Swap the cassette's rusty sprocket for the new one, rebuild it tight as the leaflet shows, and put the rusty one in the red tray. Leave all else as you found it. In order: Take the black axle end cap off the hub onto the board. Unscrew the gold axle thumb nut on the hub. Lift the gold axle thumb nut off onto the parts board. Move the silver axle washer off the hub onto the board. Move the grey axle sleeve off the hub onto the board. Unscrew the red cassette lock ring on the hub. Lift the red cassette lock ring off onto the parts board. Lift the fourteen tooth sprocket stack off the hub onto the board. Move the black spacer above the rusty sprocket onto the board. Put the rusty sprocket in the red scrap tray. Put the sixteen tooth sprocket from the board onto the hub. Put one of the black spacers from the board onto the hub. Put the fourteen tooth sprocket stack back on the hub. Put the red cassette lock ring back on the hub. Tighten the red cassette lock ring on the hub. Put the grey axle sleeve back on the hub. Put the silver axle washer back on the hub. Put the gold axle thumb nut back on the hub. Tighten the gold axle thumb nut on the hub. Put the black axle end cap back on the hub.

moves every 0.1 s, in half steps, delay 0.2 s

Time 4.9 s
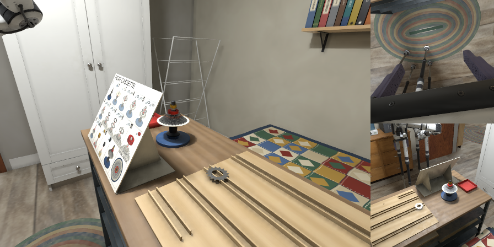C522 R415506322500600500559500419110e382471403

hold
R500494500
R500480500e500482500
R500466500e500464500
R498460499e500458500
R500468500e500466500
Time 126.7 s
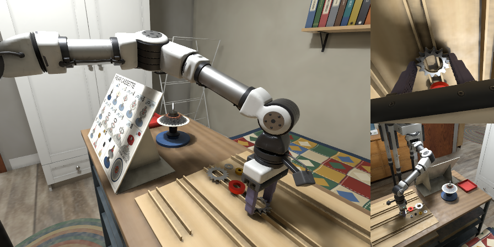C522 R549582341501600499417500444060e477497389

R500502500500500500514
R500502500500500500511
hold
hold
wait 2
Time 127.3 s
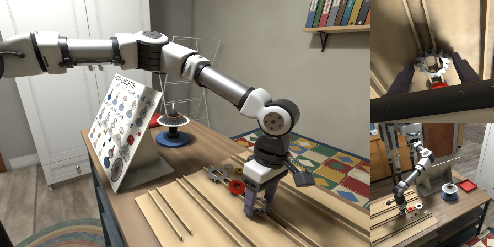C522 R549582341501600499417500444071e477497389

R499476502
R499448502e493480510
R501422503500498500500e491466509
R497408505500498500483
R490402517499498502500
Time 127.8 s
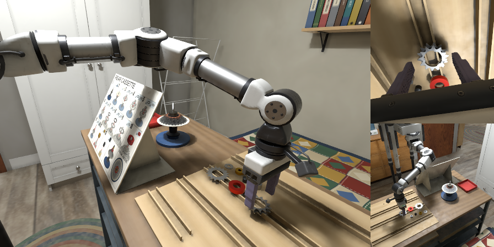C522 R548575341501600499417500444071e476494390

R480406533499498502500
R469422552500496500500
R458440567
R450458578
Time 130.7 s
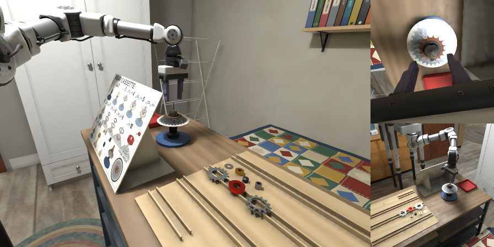C522 R489542435500600499424499435054e399477434

R501544498
R501558498
R498560499
R498550499
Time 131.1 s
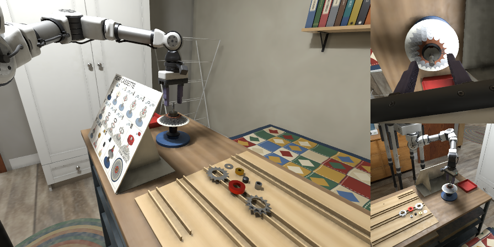C522 R489548435500600499425499434054e400479435

R500536500
R500520500
R500506500
hold
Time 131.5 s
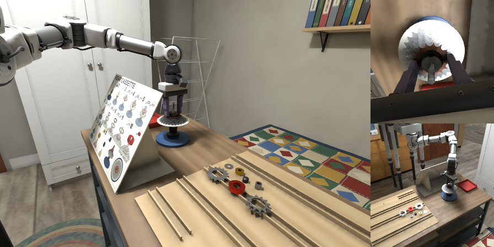C522 R489558435500600499425499434054e400484436

hold
R500500500500500500460
R500500500500500500460
R500500500500500500460
R500500500500500500460
R500500500500500500490
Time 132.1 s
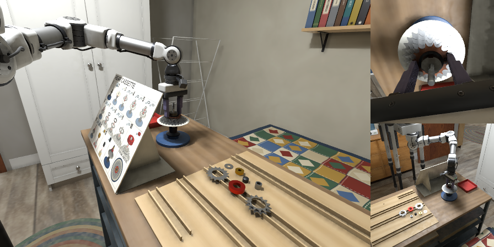C522 R489558435500600499425500434050e400484436

R500500500500500500490
R500500500500500500490
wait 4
R500474500
R500444500
R500416500
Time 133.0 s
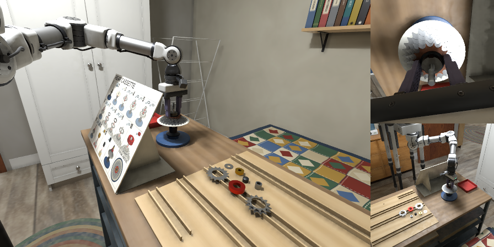C522 R489558435500600499425500434042e400484436

R504406491
R525424461e522468490
R546456429
R558484412500502500500
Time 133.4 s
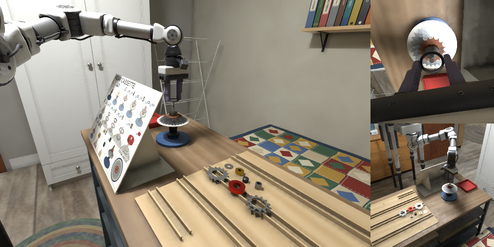C522 R490540433501600499425500434042e400476434

R561500407500504500500
R559508406
R559512406500502500500
R559514406498502499500
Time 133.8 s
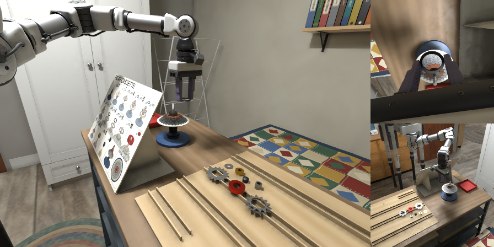C522 R503537414500600499423500436042e412473432

R561512407498504499500
R561512407
R559512406501502498500
R558512408501502498500e580514460
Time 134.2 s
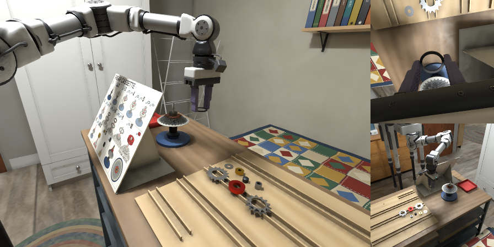C522 R516539394500600499422499437042e429473427

R558512408500504500500
R559514406
R561512407
R561512407501502498500
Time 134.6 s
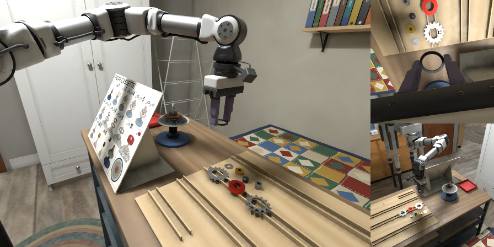C522 R528542374500600499421499439042e447475418

R559512406501504498500
R558514408
R558516408
R557524410499502497500
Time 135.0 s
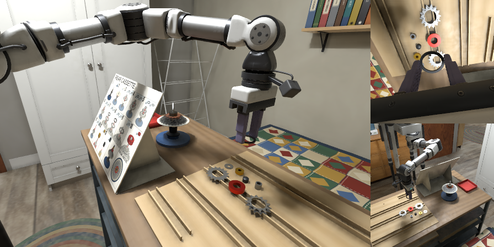C522 R541545354500600499420499440042e464478404

R555538415501504498500
R547562427
R538582441500504500500
R526596459
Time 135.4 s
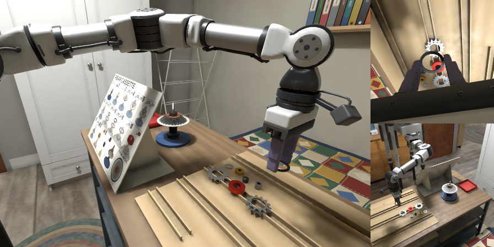C522 R553551334500600499419500441042e477484386

R515600476499502497500
R507590490499502497500
R503576499
R500554500
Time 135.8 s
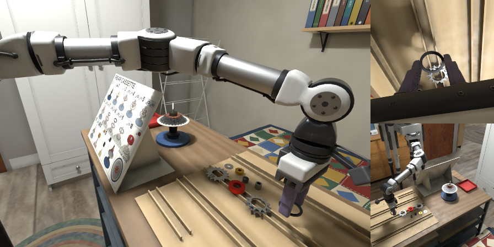C522 R558572327500600499418500443042e483496374

R500534500
R500516500
hold
hold
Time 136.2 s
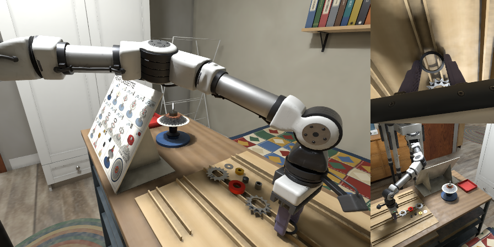C522 R559582326500600499418500443042e484502373

R500500500
hold
hold
hold
R500500500500500500514
R500500500500500500509
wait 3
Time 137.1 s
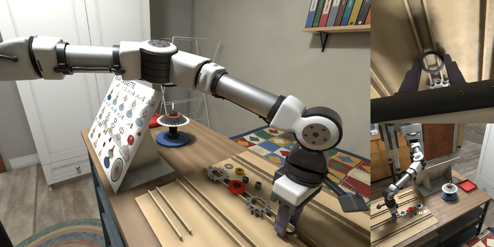C522 R559582326501600499418500443042e484503373

hold
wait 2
R500476500
R499448502
R499420502500496500500
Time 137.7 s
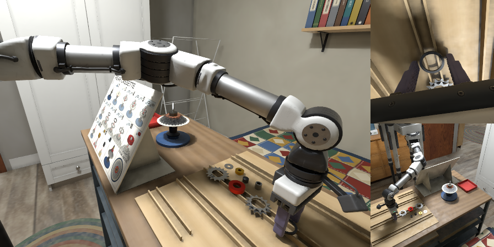C522 R559582326501600499418500443051e484502373

R500404504500492500529
R491398515500490500500
R480402533500490500500
R466418555499490502500
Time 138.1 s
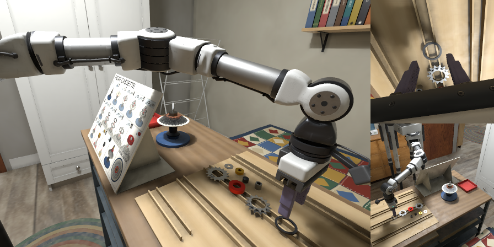C522 R558566327501600499419500441051e483494375

R456438572499492502500
R449458582500492500500
R444474588500490500500
R440484591499490502500
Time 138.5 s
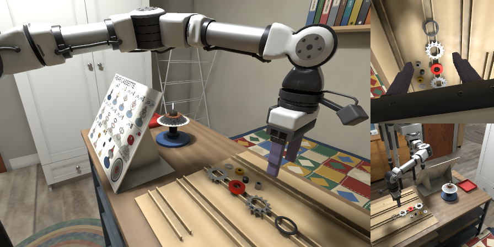C522 R552548337501600499424500435079e476482387

R442488592499490502500
R442490592499490502500
R442488592501490503500
R442488592501490503500
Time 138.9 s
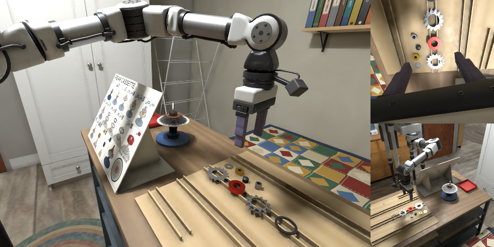C522 R539544357501600499429500430080e462476404

R442488592500490500500e424490555
R439488593500490500500e421494552
R440488591499490502500
R442488592499492502500
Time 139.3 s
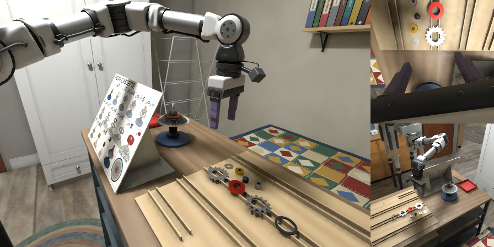C522 R527541377501600499434500425080e446473417

R442488592499492502500
R442488592500490500500
R442488592502490501500
R442488592502490501500
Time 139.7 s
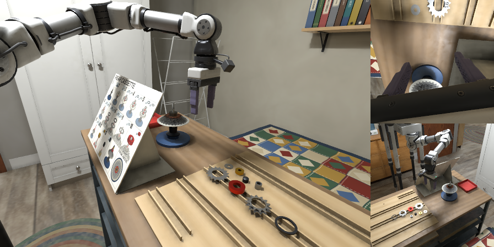C522 R514539397501600499439499421080e428471426

R443488590499490502500
R441492589499490502500e432506515
R443498590500490500500
R450510578500492500500
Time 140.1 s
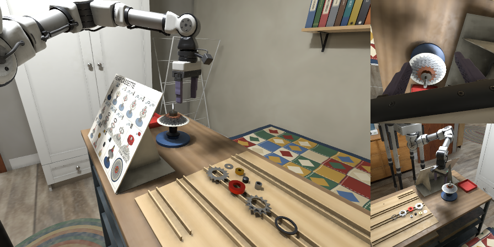C522 R501536417501600499446499416080e412469430

R460520563502494501500
R477530536502496501500
R491532514
R499522502
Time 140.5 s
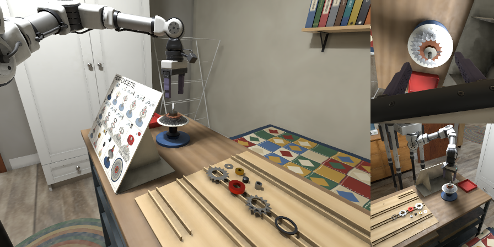C522 R490537434501600499451499413080e400471432

hold
R501500498
hold
R500504500
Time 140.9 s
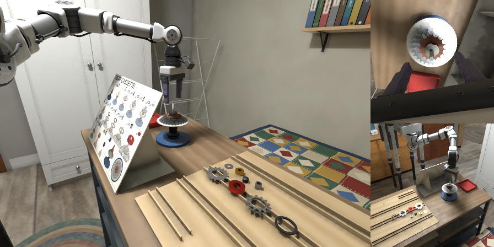C522 R489542435500600499451500413080e399473433

R503522499
R503544499
R501560498
R501564498
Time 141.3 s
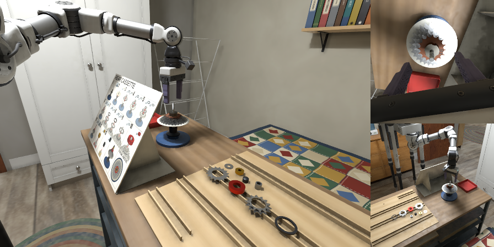C522 R489544435501600499451500413080e400474433

R501552498
R501538498
R501520498
hold
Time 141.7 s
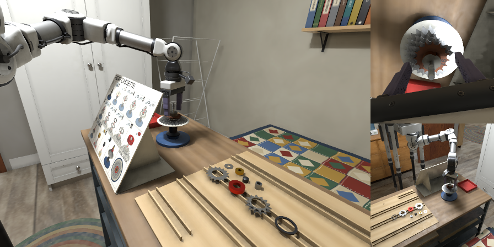C522 R490556435500600499451500413080e401480435

hold
hold
R500500500498500499460
R500500500498500499460
R499500502500500500460
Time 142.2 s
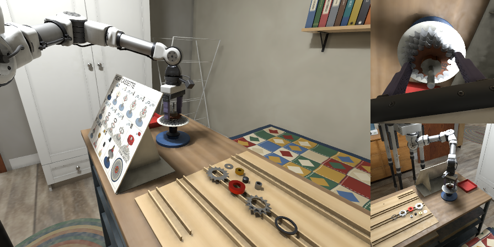C522 R490559435500600499452500413080e402481435

hold
hold
R498500495499500502460
R498500495499500502490
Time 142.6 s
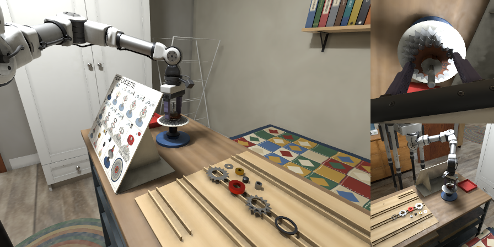C522 R490559436501600499452500413068e401481435

R498500495499500502490
R498500495498500499490
hold
hold
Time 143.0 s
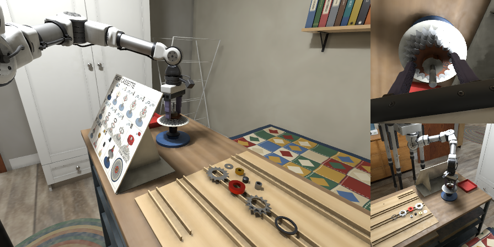C522 R490559436500600500452500412067e402481435

R498500495499500502500
hold
hold
R498488495
